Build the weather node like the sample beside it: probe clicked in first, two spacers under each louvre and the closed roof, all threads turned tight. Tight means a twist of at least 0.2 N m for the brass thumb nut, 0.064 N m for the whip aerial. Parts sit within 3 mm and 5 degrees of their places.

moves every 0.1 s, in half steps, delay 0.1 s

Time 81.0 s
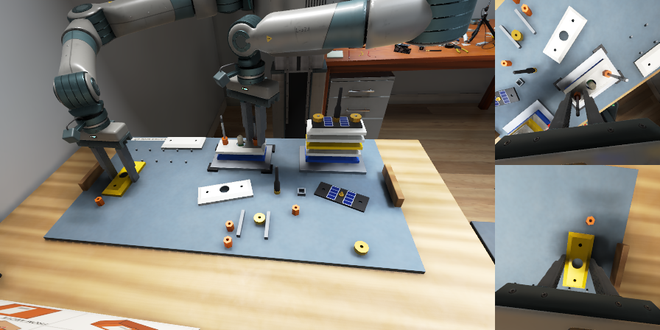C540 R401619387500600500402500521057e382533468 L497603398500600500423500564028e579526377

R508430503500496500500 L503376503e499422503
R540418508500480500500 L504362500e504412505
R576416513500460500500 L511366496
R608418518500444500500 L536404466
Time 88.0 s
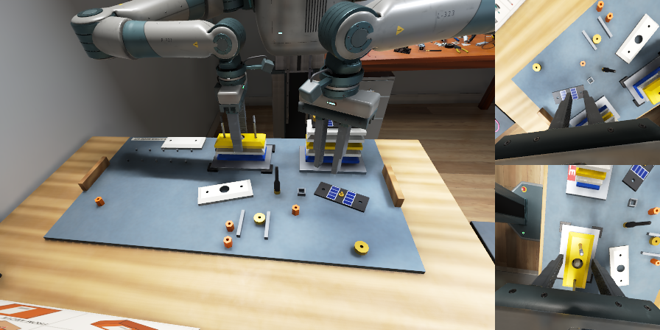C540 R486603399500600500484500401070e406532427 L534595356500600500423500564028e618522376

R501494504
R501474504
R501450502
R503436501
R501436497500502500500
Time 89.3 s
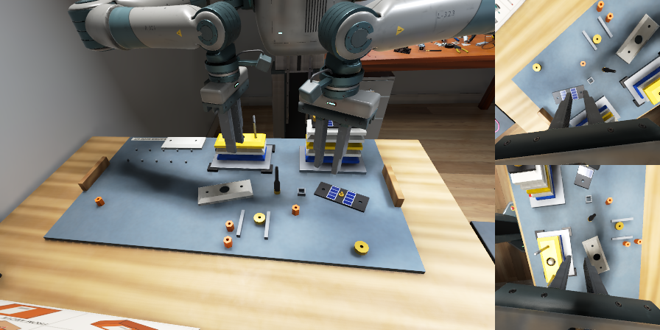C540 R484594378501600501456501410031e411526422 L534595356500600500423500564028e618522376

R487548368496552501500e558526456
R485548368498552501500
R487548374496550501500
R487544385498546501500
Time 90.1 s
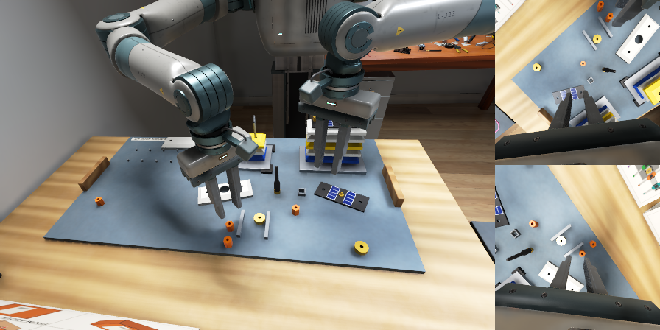C540 R479608340501600501418501443031e430534409 L534595356500600500423500564028e618522376

hold
hold
R501498502500500500500
hold
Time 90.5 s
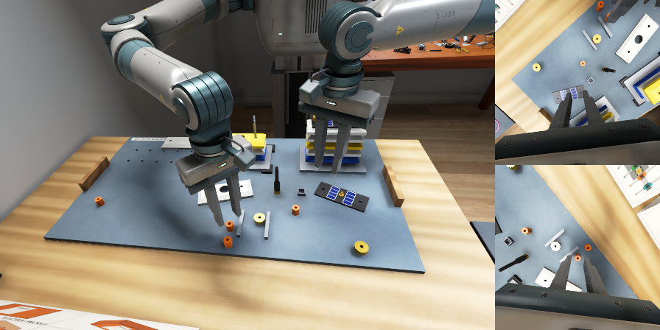C540 R479609338500600500416500446031e431534408 L534595356499600500423500564028e618522376

hold
hold
R501510502500508500500
R499520503500516500500
R499532503500516500500
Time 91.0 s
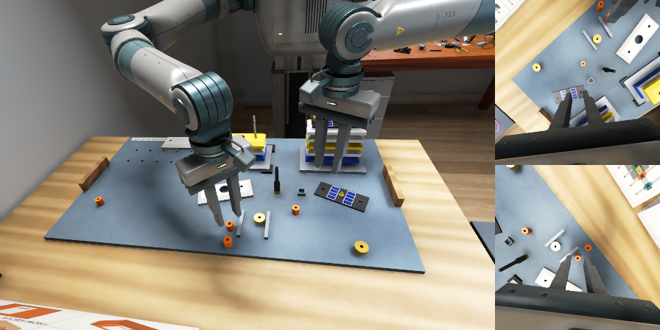C540 R479609338500600500415500447031e431534408 L534595356499600500423500564028e618522376

R499534503
R501530502
R501520502498502501500
R501510502
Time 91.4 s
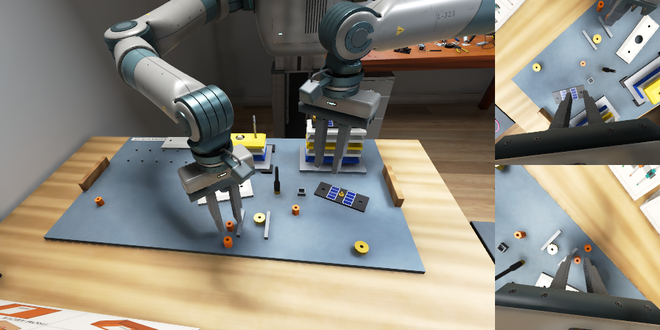C540 R479614338500600500412500453031e432538408 L534595356499600500423500564028e618522376

hold
hold
hold
hold
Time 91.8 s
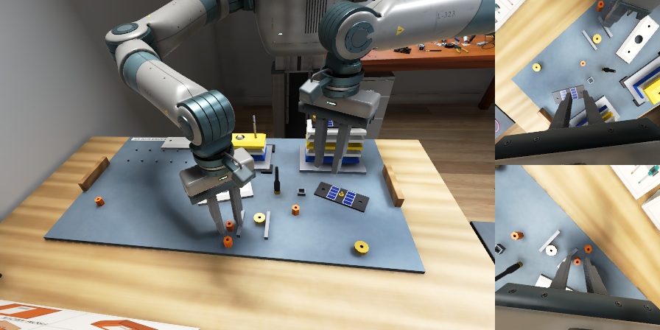C540 R479616337500600500412500453031e432538408 L534595356499600500423500564028e618522376

hold
hold
R499498503
hold
hold
R499498503500500500478
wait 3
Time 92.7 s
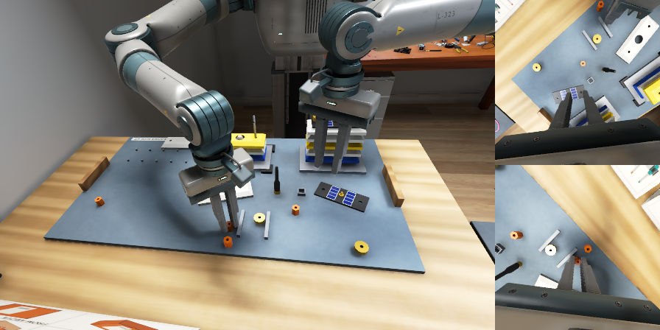C540 R479616338500600500412500453015e432538409 L534595356499600500423500564028e618522376

R501492504
R501482504e506484493
R502464506e502476495
R499444509
R498430533502502499500
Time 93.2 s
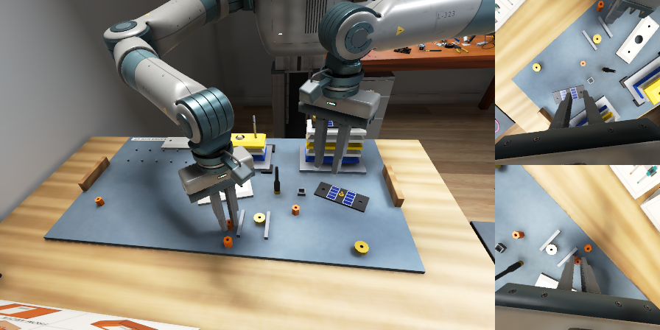C540 R479615338500600500412500453015e431537408 L534595356499600500423500564028e618522376

R497424568502504499500
R494422599502506499500
R494424621500506500500
R492422628502506499500e424462553
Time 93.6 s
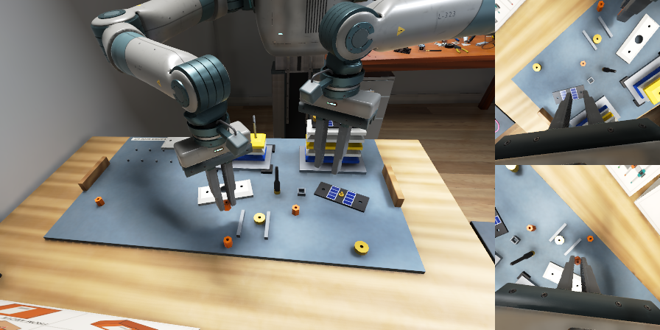C540 R478603345500600500411500455015e424531412 L535595356499600500423500564028e618522376

R493422630502506499500
R493424630504508500500
R493424630503508501500
R494424631503508501500
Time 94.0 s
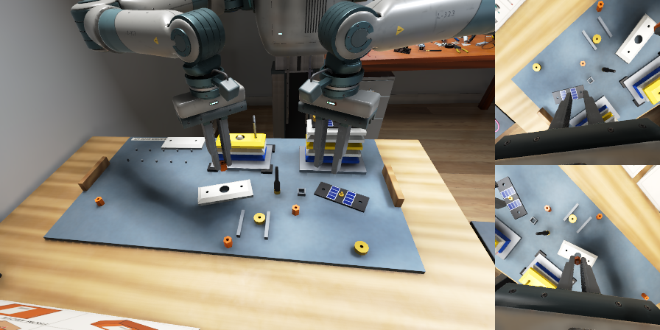C540 R477591365500600499409500458015e412525421 L534595356499600500423500564028e618522376

R494422631502506499500
R493430630502506499500e452462553
R493442623504506499500
R495464607504506500500
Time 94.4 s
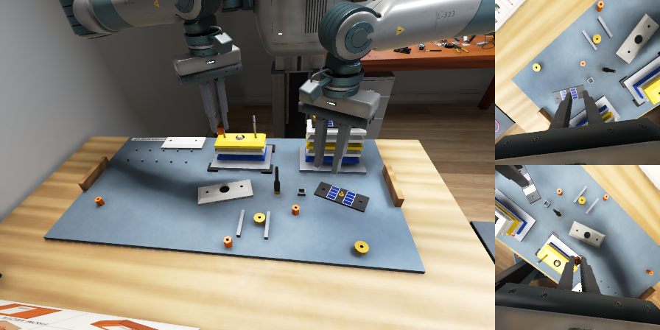C540 R476581382500600499408499461015e404519430 L534595356499600500423500564028e618523376

R496488588504506500500
R499504558
R501508534
hold
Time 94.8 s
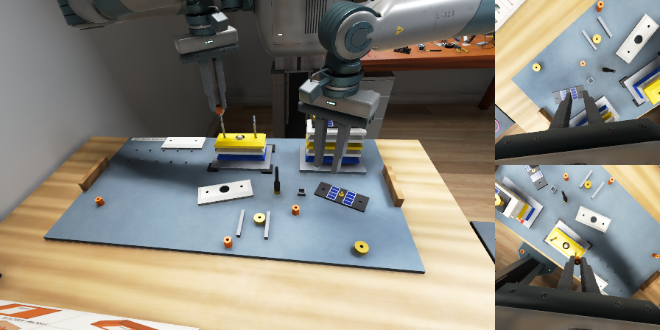C540 R475576400500600500407500465015e399517436 L534595356499600500423500564028e618523376

hold
hold
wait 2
R501502502498500501500
R503508503
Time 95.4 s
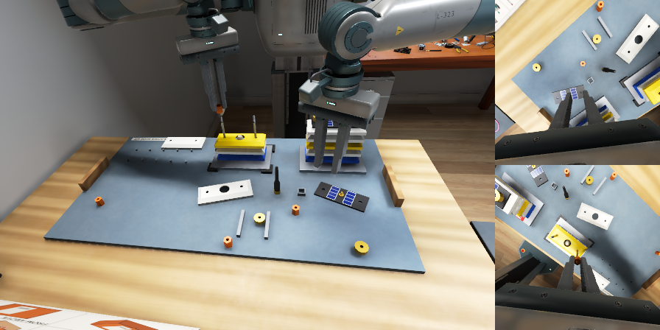C540 R475577401500600501406500465015e398517436 L534595356500600500423500564028e618523376

R503512503
R503514503
R501516502
R501520502
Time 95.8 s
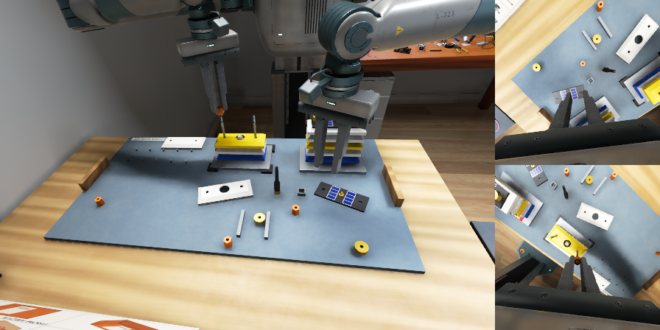C540 R475578401500600500406500465015e398518436 L534595356500600500423500564028e618523376

R501528502
R503540501497500499500
R503560501
R503576501
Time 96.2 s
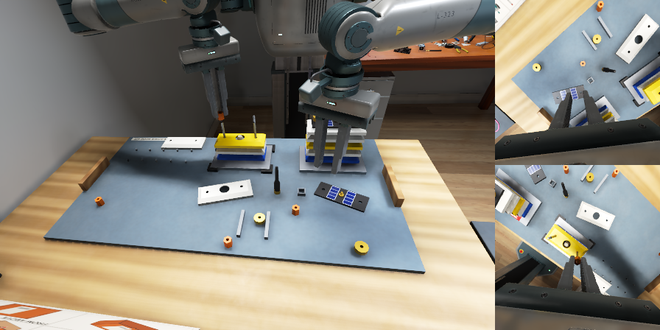C540 R475583401500600500406500465015e398521436 L534595356500600500423500564028e618523376

R501572502500500500500
R501556502
R501534502
R501520502
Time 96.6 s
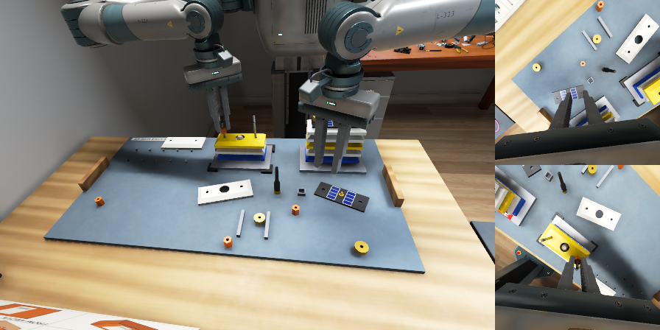C540 R475594401500600500406500465015e398527436 L534595356500600500423500564028e618523376

R501510502
hold
hold
hold
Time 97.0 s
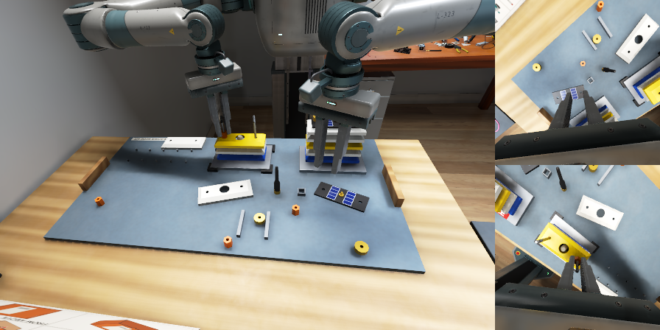C540 R475597401500600499406500465015e398529437 L534595356500600500423500564028e618523376

R501500502500500500513
hold
hold
hold
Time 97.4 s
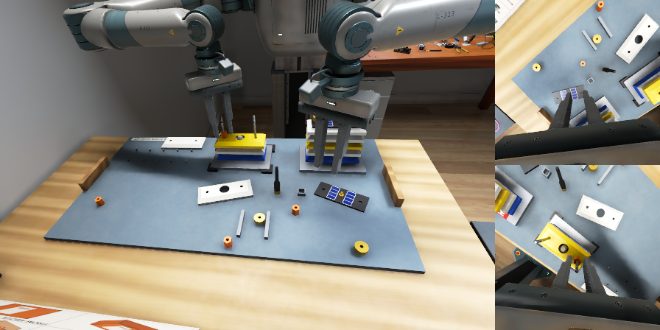C540 R475597401500600500406500465028e398529437 L534595356500600500423500564028e618523376

R503494503
R503472503
R503444501e502464495
R502412499
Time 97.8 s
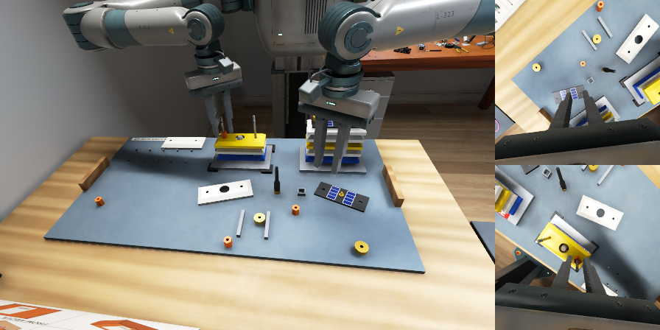C540 R475595401500600500406500465028e398529437 L534595356500600500423500564028e618523376

R502394493500502500503
R505418459500506500500
R507460420500512500500
R507506388501514502500
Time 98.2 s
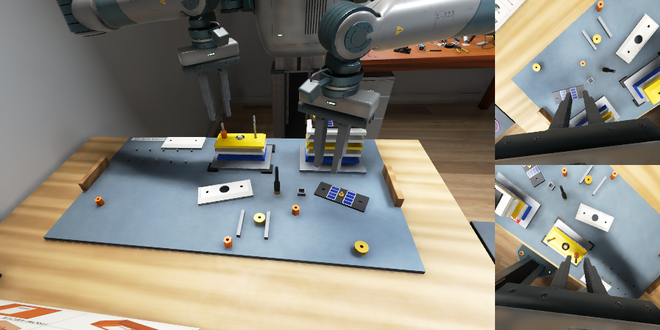C540 R475581398500600499406500466031e398520436 L534594356500600500423500564028e618523376

R509534374500516500500
R508548372498518501500e551524443
R509554374498518501500e553524445
R508554372498518501500
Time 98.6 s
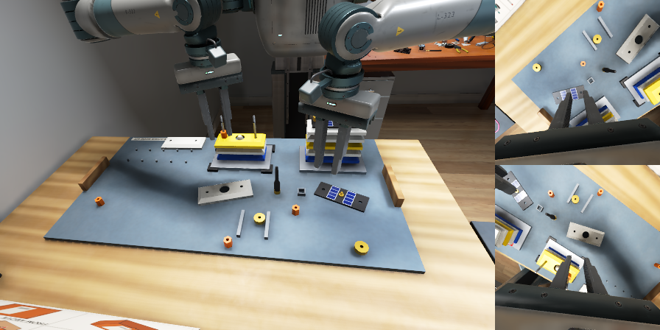C540 R476586379501600500403501475031e405522428 L534595356500600500423500564028e618523376

R508556372498518501500
R507556370498518501500
R508556372496518501500
R508558372496516501500
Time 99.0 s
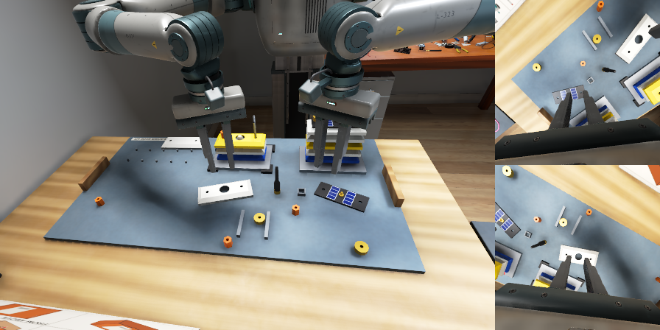C540 R477594358501600501401501484031e415526419 L534595356500600500423500564028e618523376

R507556375496516501500
R506554379496516501500e596530443
R506548390496516501500e595522447
R505540410496512501500
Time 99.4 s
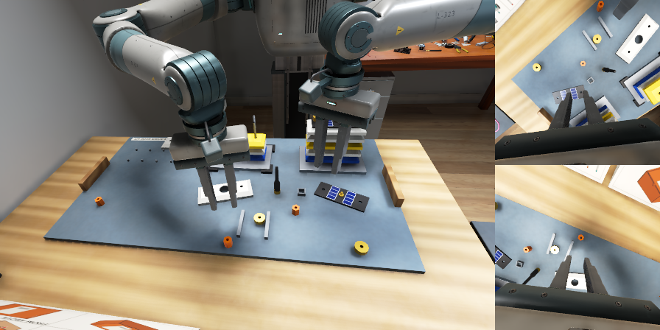C540 R478603339500600501400500493031e428531410 L534595356500600500423500564028e618522376

R503530432496510501500
R502518461
hold
R500502496
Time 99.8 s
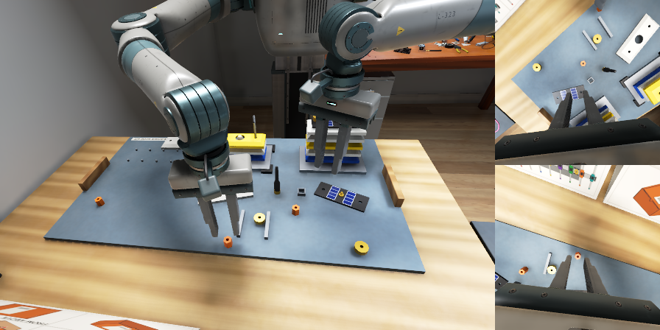C540 R479608328500600500400500499031e439533404 L535595356499600500423500564028e618522376

hold
hold
R501498502500500500500
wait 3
R500512504500514500500
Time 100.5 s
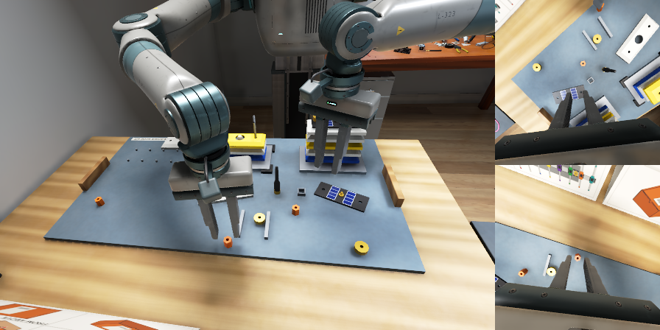C540 R479608327500600499400500499031e440534404 L535595356499600500423500564028e618522376

R500524504502526499500
R500538504502526499500
R499538503
R501532502
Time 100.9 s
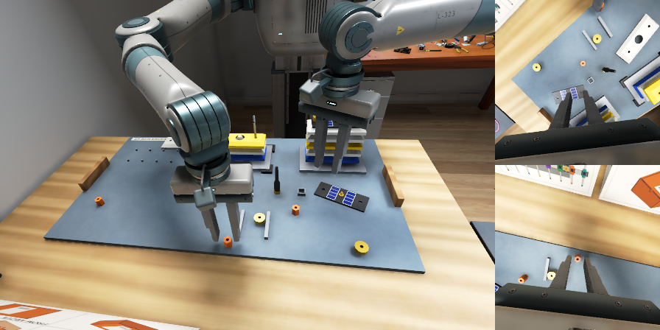C540 R478612328500600500400500508031e440535404 L534595356499600500423500564028e618522376

R501522502
hold
R501504504
R501500504
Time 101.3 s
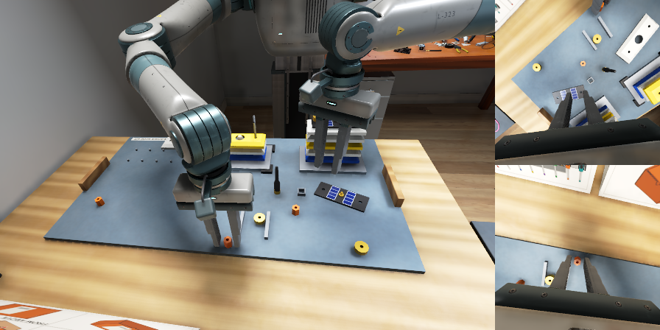C540 R478616327500600500401500511031e441538404 L534595356499600500423500564028e618522376

hold
hold
R501498502500500500478 L511488500
L523482498
L539486495
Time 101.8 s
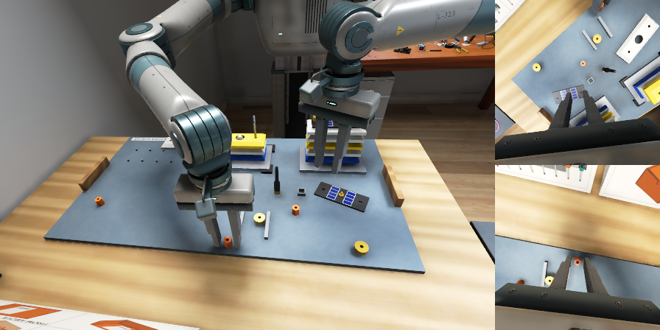C540 R478617327500600500401500511028e441538404 L535594356500600500423500564028e618522376

L549498494
L547508494
R501496502 L542510497
R499486503498500501504 L525508499
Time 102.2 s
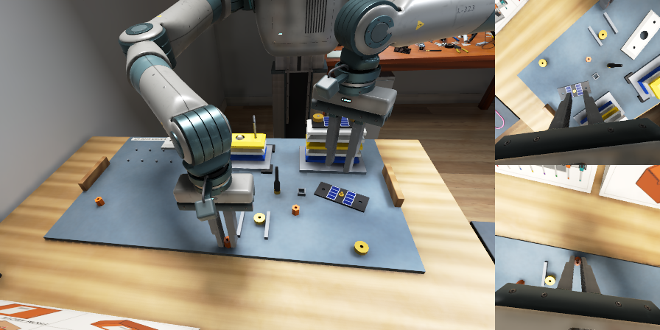C540 R479617327500600500401500511015e441538404 L541593354499600500423500564028e624522377

R500474504
R500454506
R502440516500498500500
R512432547500492500500e465466514
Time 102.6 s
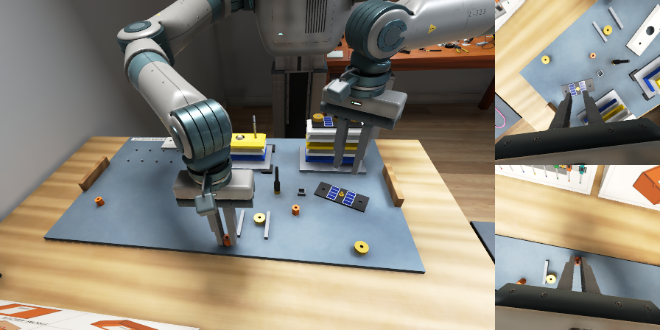C540 R479614328500600500401500511015e440537404 L544595354499600500423500564028e627523377

R520432583500484500500e441464525
R528434609500480500500e430466534
R529434622502476499500e434470535
R530434626502476499500e439468535
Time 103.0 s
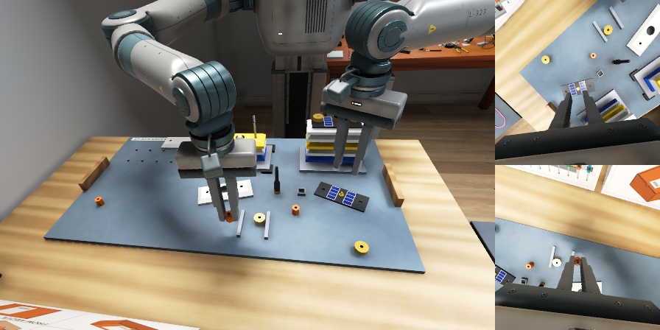C540 R481603337500600499400500505015e432531408 L544595354499600500423500564028e627523377

R530434626502476499500 L501498502
R533436627502476499500
R533434627504476500500
R533434627504476500500
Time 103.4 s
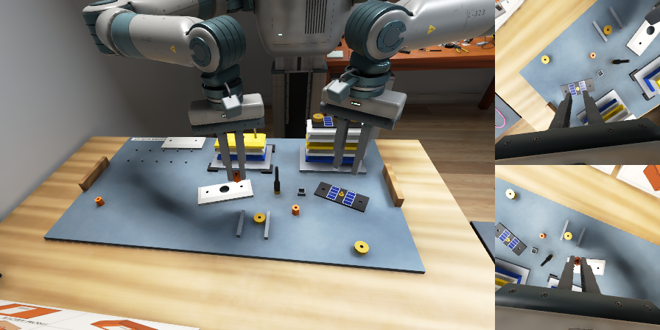C540 R485595354500600498400500494015e422526413 L544595354499600500423500564028e627523378

R533434627503476501500
R533436627502476499500e477464518
R532438625502476499500
R530448619502478499500
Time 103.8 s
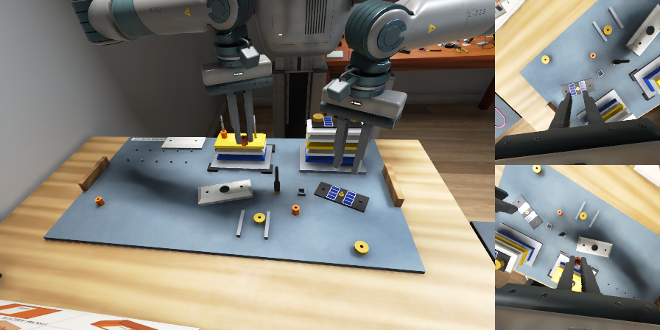C540 R491583375500600498402499479015e417521417 L544595354499600500423500564028e627523377

R529464611503480501500
R523486592503484501500
R519502570503486501500
R512508542
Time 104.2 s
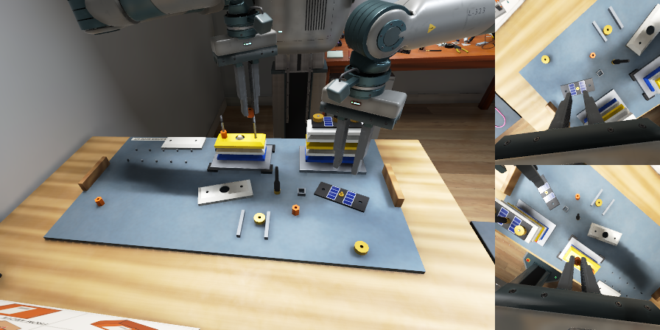C540 R495577393500600499405499468015e415516419 L544595354500600500423500564028e627522377

R507506523
hold
hold
hold
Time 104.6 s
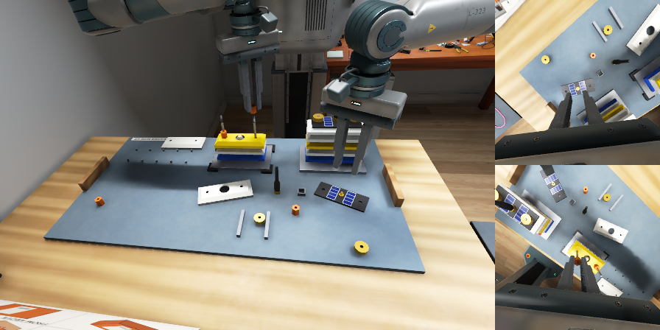C540 R497578398500600499406499465015e415517419 L544595354499600500423500564028e627522377

hold
R501502502
R503506501501500497500
R503510501
R501512502
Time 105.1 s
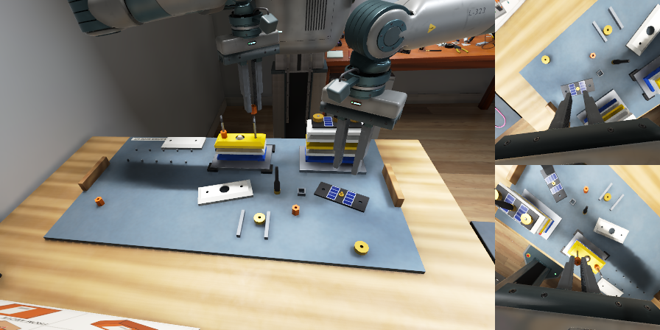C540 R497578398500600500406500465015e415517419 L544595354499600500423500564028e627522377

R501514502
R501518502
R501526502
R501538502
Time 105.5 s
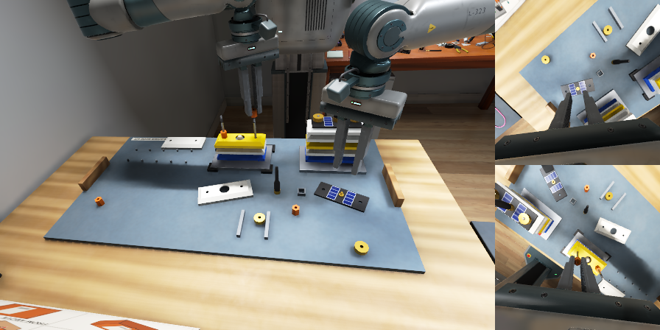C540 R497581398501600500406501465015e415519419 L544595354499600500423500564028e627522377

R501560502
R501578502
R501574502
R501556502
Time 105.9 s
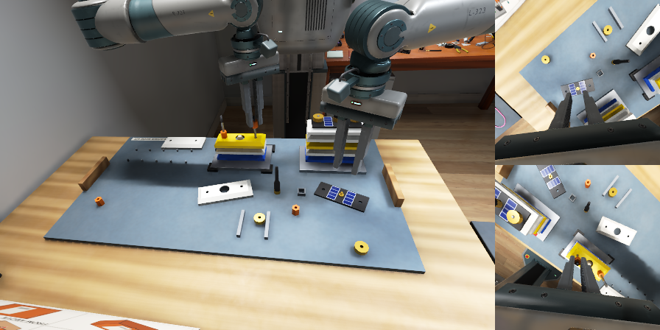C540 R497589398501600500406501465015e415525419 L544595354499600500423500564028e627522377

R501534502
R501520502
hold
hold
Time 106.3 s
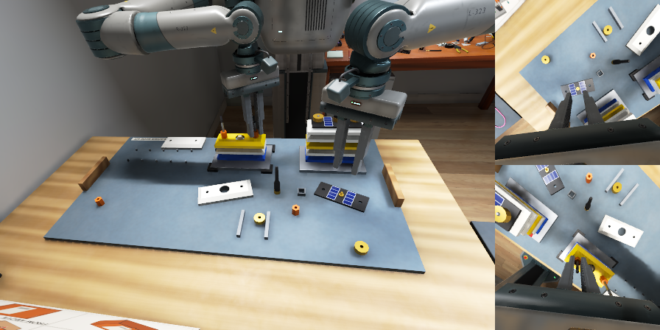C540 R497597398501600500406501465015e415530419 L544595354499600500423500564028e627522377

hold
R501500502
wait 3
R501500502500500500513
hold
hold
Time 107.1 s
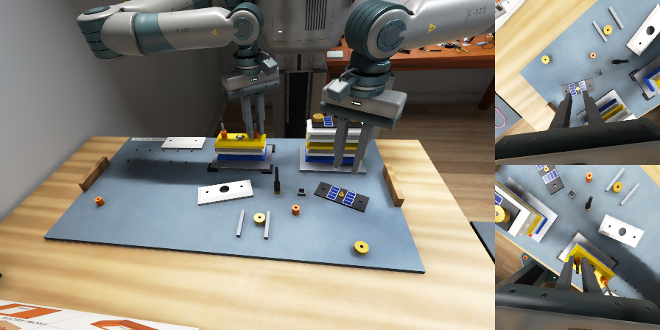C540 R497597398501600500406501465029e415530419 L544595354499600500423500564028e627522377

hold
L499496503
L487496505500504500500
R501494502 L472494507500510500540
R501472502 L459492510500514500540
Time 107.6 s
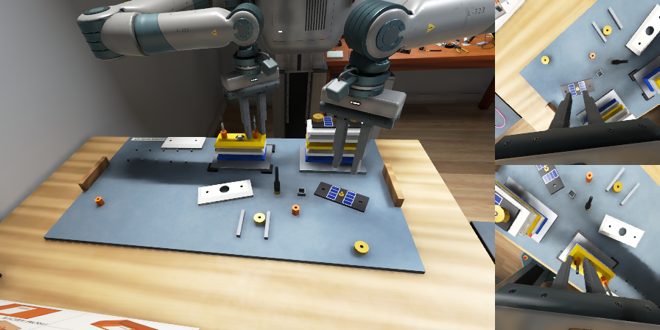C540 R497597398501600500406501465028e415530419 L544594354499600500423500564028e626522377

R499444503 L449492512500516500528
R501412502 L439490513500518500500
R501394504 L430488514498522501500
R499402503 L426488514498524501500
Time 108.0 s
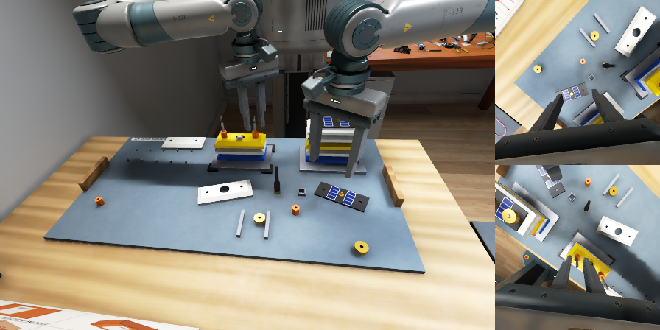C540 R497589398501600500406501465028e415527419 L535593356500600500430500571073e619522376

R492424501 L424488515498524501500
R469454493500498500500e479472519 L422490514500524500500
R440478483501496502503e462488534 L420492514500526500500
R409500471500494500500e440504556 L420494514500526500500e418496498
